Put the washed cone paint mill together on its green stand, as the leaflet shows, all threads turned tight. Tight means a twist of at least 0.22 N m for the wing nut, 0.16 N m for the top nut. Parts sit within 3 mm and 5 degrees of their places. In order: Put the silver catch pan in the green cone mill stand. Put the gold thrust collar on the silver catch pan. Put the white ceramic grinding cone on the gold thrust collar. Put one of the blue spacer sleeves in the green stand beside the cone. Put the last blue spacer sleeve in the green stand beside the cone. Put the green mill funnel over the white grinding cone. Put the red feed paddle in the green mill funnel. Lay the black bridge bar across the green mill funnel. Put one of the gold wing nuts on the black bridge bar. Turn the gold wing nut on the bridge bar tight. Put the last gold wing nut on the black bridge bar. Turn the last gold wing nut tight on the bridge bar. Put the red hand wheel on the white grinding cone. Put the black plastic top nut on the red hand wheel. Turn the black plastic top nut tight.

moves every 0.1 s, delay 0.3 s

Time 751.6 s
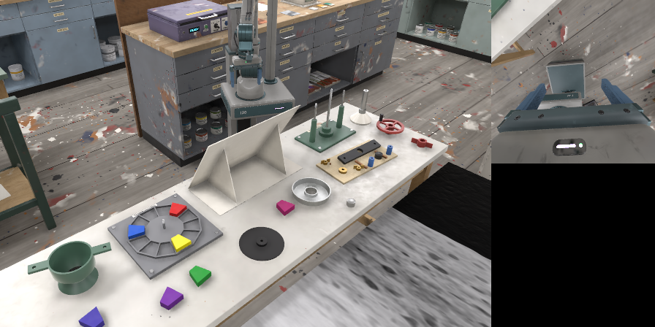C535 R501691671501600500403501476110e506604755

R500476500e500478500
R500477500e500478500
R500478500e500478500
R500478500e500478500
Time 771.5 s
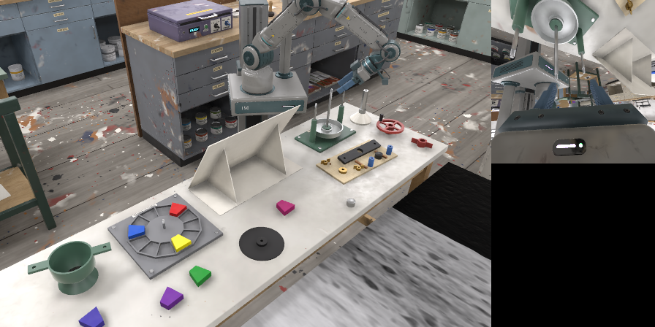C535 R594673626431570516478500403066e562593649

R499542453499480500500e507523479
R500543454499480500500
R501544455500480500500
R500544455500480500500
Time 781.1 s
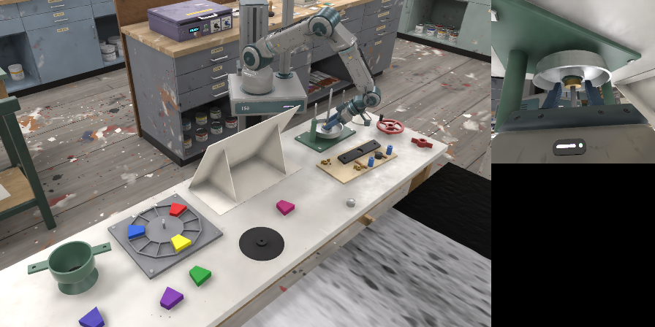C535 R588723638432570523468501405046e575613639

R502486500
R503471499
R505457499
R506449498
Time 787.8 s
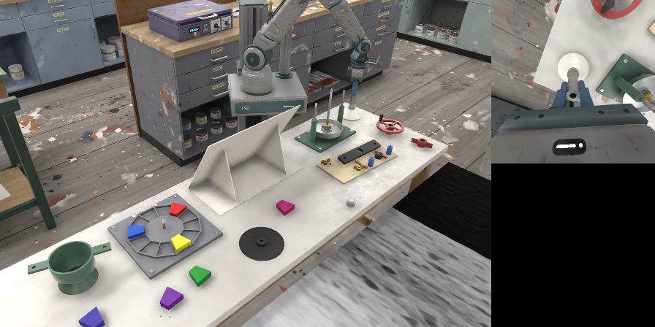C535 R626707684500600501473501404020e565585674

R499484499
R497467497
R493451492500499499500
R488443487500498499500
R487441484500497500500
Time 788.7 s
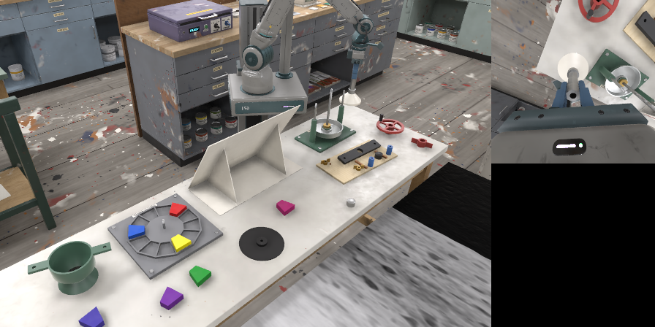C535 R622682679499600502477502403021e549576676

R485445482499494499500
R480451476500492499500
R475459468500490500500
R470467462499488500500
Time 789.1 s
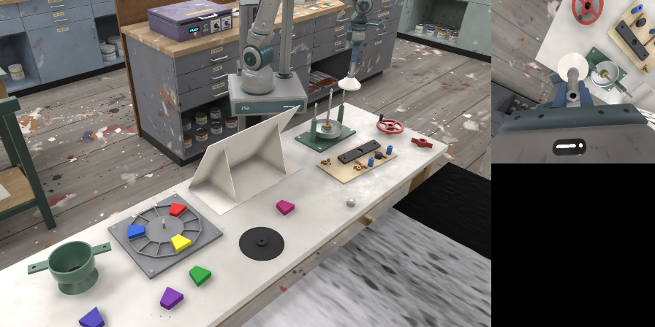C535 R616660672500600501485501401021e535571682

R467474459499487500500
R466486458499486500500
R466498459499486500500
R472507465500489500500
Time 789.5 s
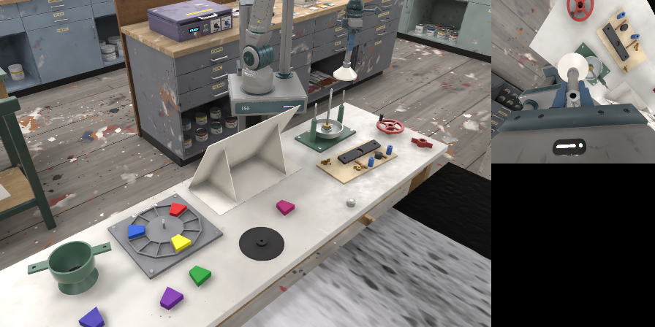C535 R606644658500600501500501400021e525569687

R477510473500492500500
R485508482
R491505488
R495501495
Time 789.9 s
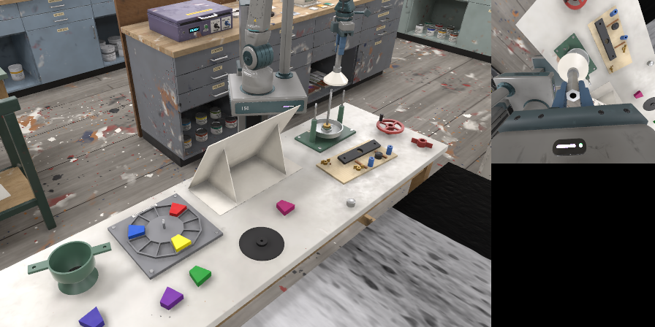C535 R593645642500600501518500402021e520568689

R498499498
hold
hold
hold
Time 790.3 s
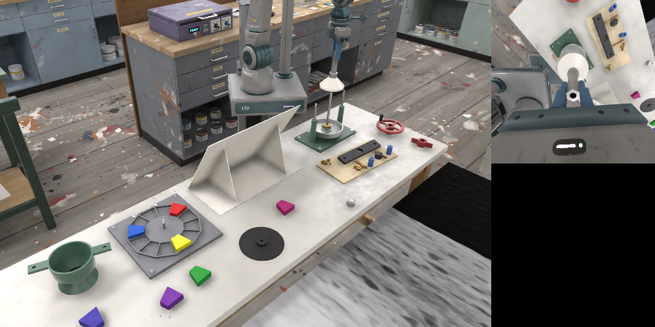C535 R590647637500600500520500402021e520568689

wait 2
R500502500
R500507499501500500500
R500510499
R500511499
R500511500
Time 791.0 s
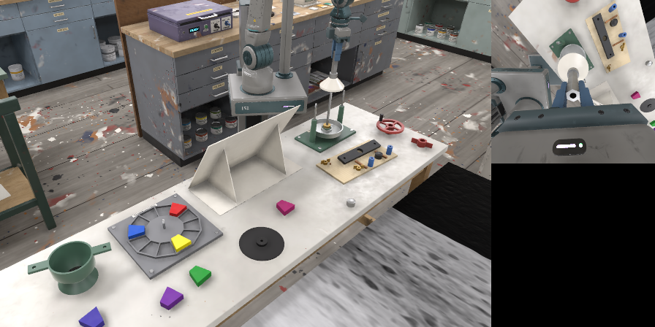C535 R590648637501600500520500402021e520568689

R500510501
R500505501
hold
hold
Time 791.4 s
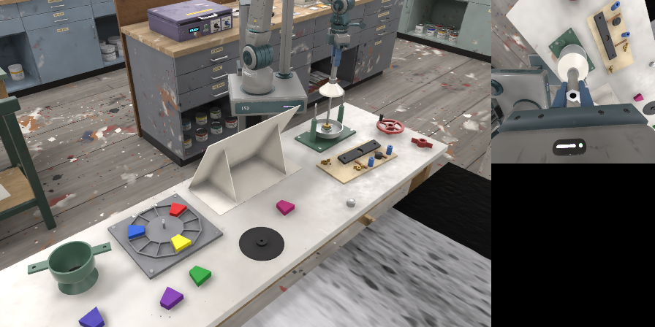C535 R590654637500600501520501402021e521568687

hold
R500514499
R500531500
R500541500
R500539500
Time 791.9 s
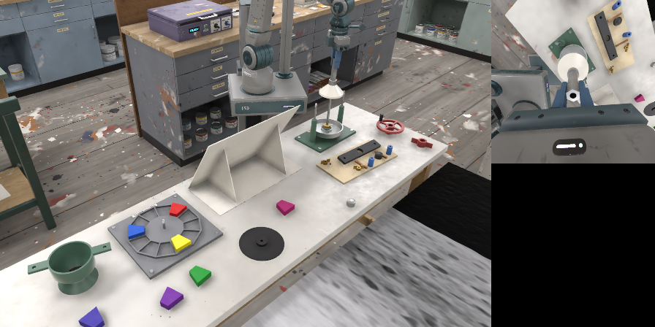C535 R590655637500600501520501402021e522568686

R500538500
R500539500
R500539500500499500500
R500537500
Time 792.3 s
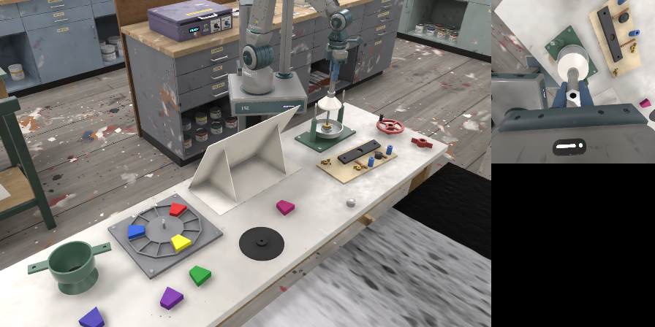C535 R590671637500600501520501402021e526569681

R500527499500500500500
R501516500
R501506500
hold
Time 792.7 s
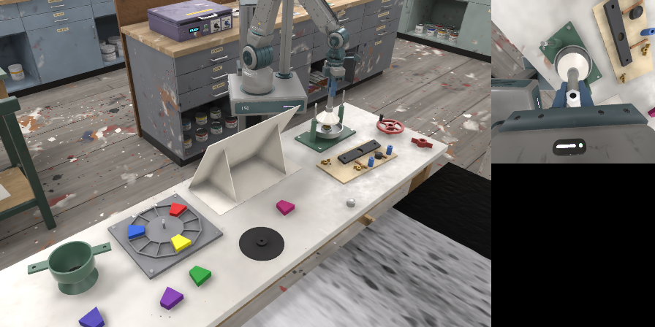C535 R590688637501600501521501402021e532572673

hold
R500501500500500500519
hold
hold
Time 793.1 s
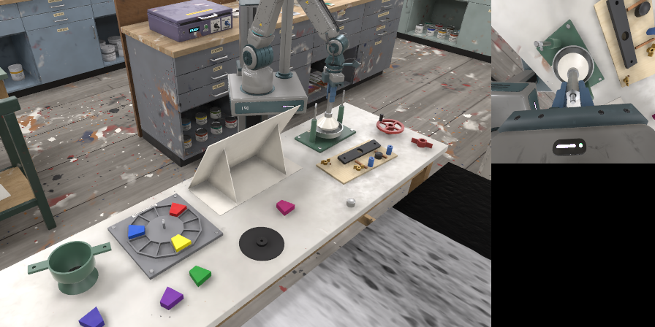C535 R590692637501600501520501402021e534573670

R500500500
hold
hold
R499486500
R500471499
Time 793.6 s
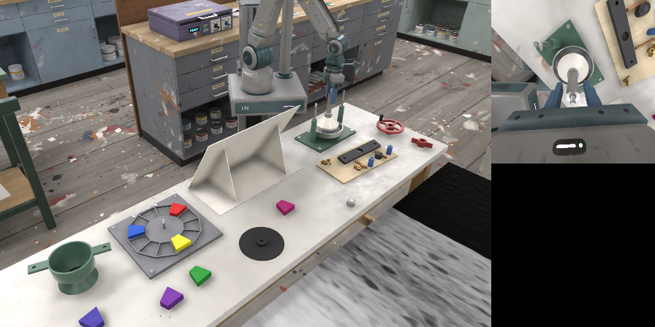C535 R590693637501600501520501402040e535573670

R505457497
R513455492
R527470483
R538492475500499500496
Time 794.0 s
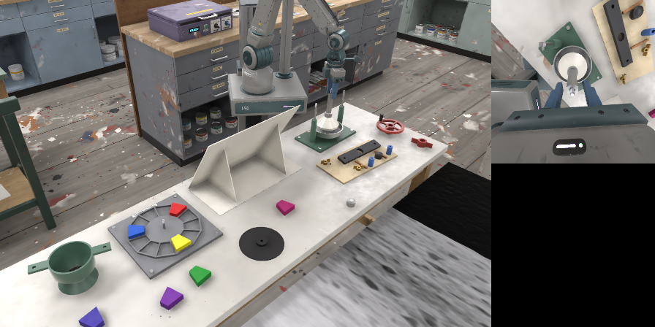C535 R590685637501600501520501402040e532572673

R543514471
R542527472500499501500
R540533474
R540535474499499500500
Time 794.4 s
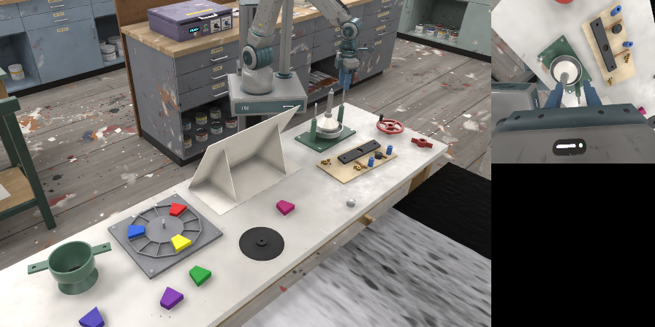C535 R602676629501600501521501402036e534573671

R539536474
R538537475499499499500
R538538475
R538538476499499500500
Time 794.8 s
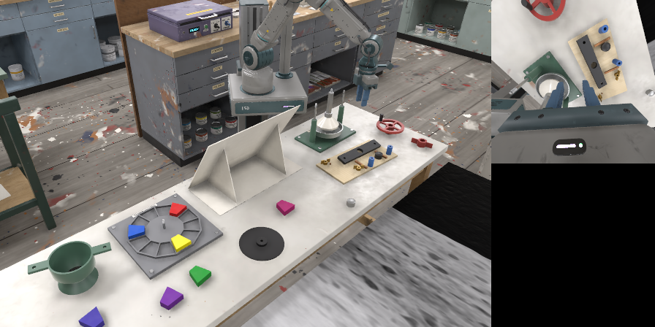C535 R619689618500600501522501402036e550583655

R537538476499499500500
R535538477
R530534480
R524527484499499499500
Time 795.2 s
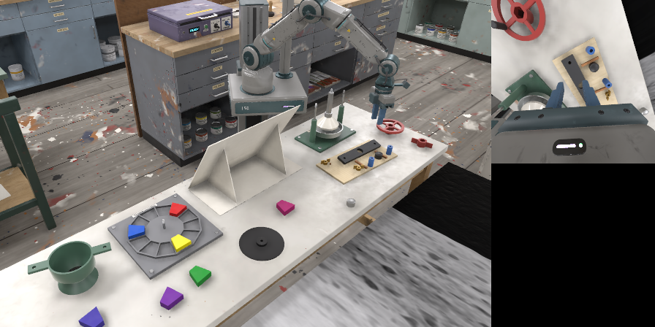C535 R635704609499600501523501403036e565599644

R517518489
R510512493
hold
R501502500500500500500
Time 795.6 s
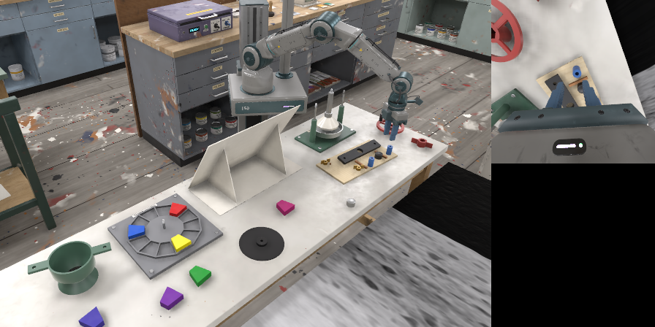C535 R647717601500600500524500403036e576616638

hold
R500500500
hold
hold
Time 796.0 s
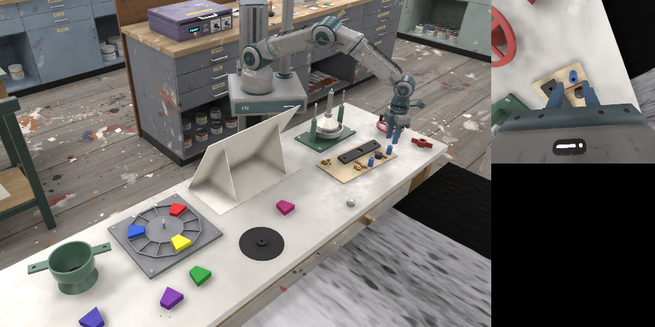C535 R648719600500600500524500403036e579620637

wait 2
R500513500
R501526500501500499500
R501532500
R500526499
R499515500
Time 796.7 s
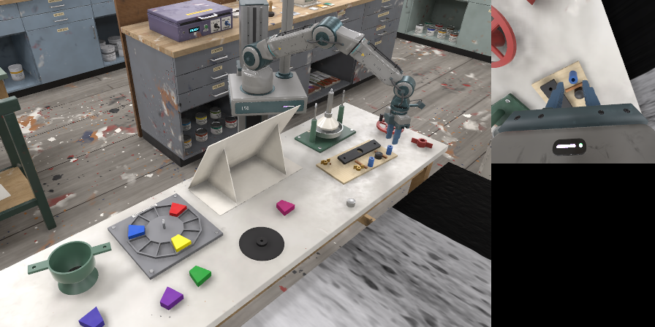C535 R648721600500600500524500403036e579621636

hold
hold
R500500500500500500464
R500500500
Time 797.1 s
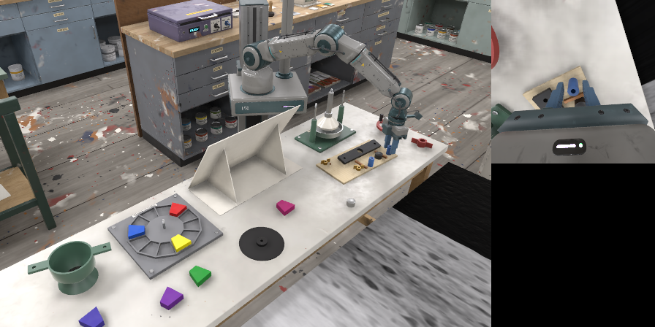C535 R649732600501600501524501403036e581627634

hold
hold
hold
hold
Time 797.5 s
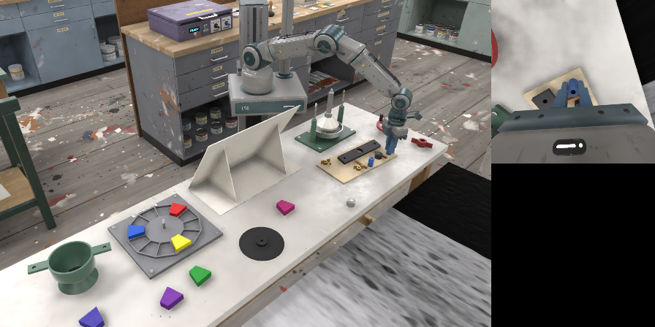C535 R649732600501600501524501403018e581628634

R498485503
R494469507
R486460517
R478461527500499500500
R474462533500497501500
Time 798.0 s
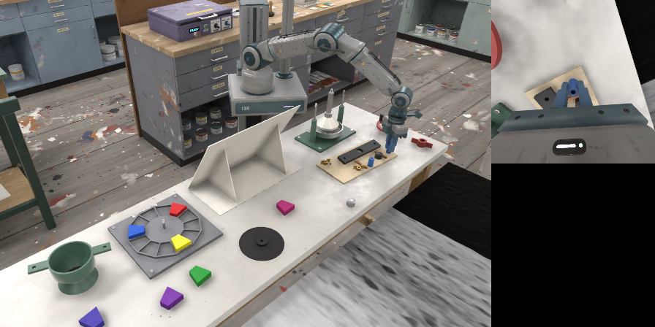C535 R648728600501600501524501403018e580626635

R472462535500497501500
R472464535501497501500
R472465536501497500500
R472465536500497500500
